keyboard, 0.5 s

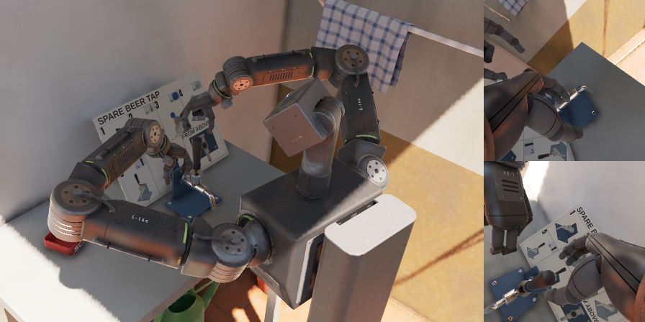R -63 851 1269, 0 100 0, -97 0 23, 49, tips 13 8 104, 21 70 106, 4 69 106, -9 35 50, -18 34 46. L -112 926 1152, 0 100 0, -64 0 -77, 48, tips 13 -9 105, 20 -69 106, 5 -69 105, -8 -34 55, -17 -32 50. Base. Camera 1130, 4 60 80, 100 -6 0

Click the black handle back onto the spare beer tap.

R> d50 r16 s26 z13 thumb 0 1 0 index 0 1 0 ring 0 0 4 little 0 0 1 L> x1
